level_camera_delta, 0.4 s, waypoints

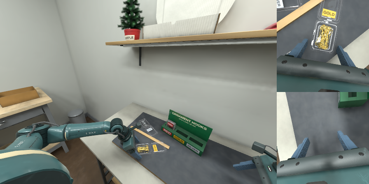R 390 447 185, -40 87 29, 59 0 81, 82. L -2 516 352, 50 87 6, 11 0 -99, 85. Base. Camera 548, 0 41 91, 100 0 0

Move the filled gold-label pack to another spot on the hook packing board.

R500500500500501501500 L499501500500500500481 B500500500
